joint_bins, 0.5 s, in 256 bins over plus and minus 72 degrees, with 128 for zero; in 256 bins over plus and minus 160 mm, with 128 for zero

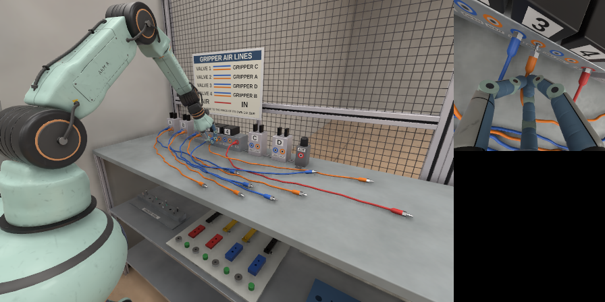R joints -15 37 92 -34 24 138, 626 119 55, 44 -9 -89, -11 -99 5, 0, tips 0 -13 145, 6 -1 149, -4 1 148. Torso joints 286. Base. Camera -121 -554 366, 74 58 -34, 61 -79 -2

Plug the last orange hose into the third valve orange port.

128 129 127 129 129 127 19 128 128 128 128 128 128 128 128 128 128 128 128 128
